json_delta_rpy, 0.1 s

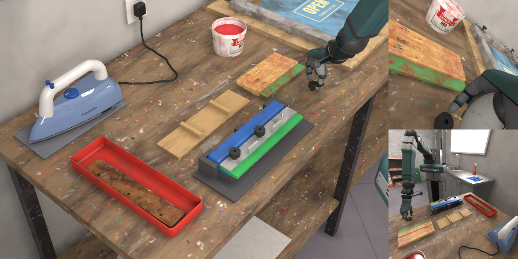R 679 68 32, 0 0 -100, 100 8 0, 19, tips 16 23 124, 15 72 125, 6 43 73. Base. Camera -442 640 955, 72 -14 -67, -20 -98 -1

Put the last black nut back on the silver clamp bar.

{"arm": {"position": {"x": -0.2, "y": -0.1, "z": -2.2}, "grip": 0.16, "index": {"index_x": 0.4, "index_y": -2.0, "index_z": 0.0}}}
